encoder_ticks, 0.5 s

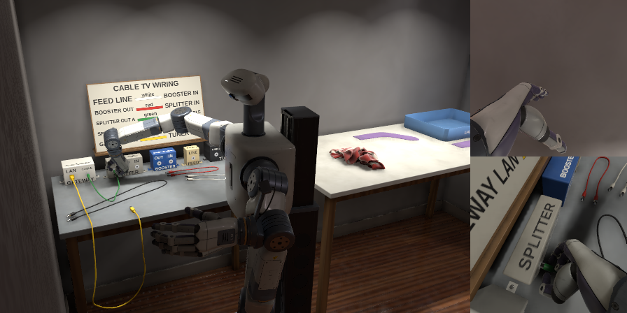R joints 92 67 -108 67 -105 82 7, 545 -654 34, 53 -34 -78, -85 -16 -50, 11, tips 18 28 106, 18 67 108, 7 43 71, -10 41 61, -22 40 56. L joints 19 36 71 124 78 -90 69, 370 502 385, 75 -66 1, -66 -75 -9, 96, tips 15 12 123, 21 -106 124, 4 -106 125, -13 -107 122, -28 -104 102. Torso joints 588. Base. Camera 441 1343 849, -22 -91 -36, -97 24 0
3096,2810,823,2808,854,2977,2123,11,18,28,106,18,67,108,7,43,71,-10,41,61,-22,40,56,2266,2453,2851,3464,2938,1023,2829,96,15,12,123,21,-106,124,4,-106,125,-13,-107,122,-28,-104,102,588,0,0,2048

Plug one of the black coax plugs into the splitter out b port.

3133,2850,833,2892,837,3028,2153,12,18,28,106,18,66,108,7,43,74,-10,40,65,-21,39,59,2266,2453,2851,3464,2939,1023,2829,96,15,12,123,21,-106,124,4,-106,125,-13,-107,122,-28,-104,102,588,0,0,2048
